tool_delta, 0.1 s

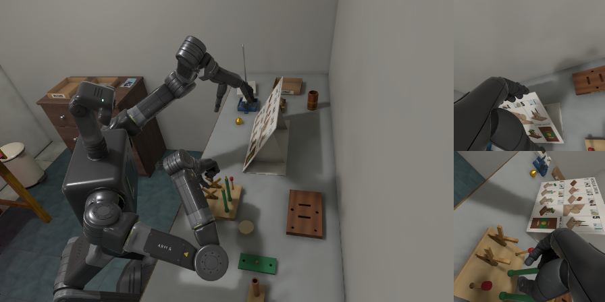R -157 772 717, 22 97 -7, 32 0 95, 10, tips 15 29 124, 15 64 125, 6 44 74, -10 40 66, -21 39 60. L -36 503 805, -1 100 0, -98 0 -20, 96, tips 15 12 123, 21 -106 124, 4 -106 125, -13 -107 122, -28 -104 102. Base. Camera 925, -8 66 75, 99 12 0

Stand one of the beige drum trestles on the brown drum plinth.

R528542514499498494503t500498500i499503500m500500500r500500500l500500500 L500500500 B500500500
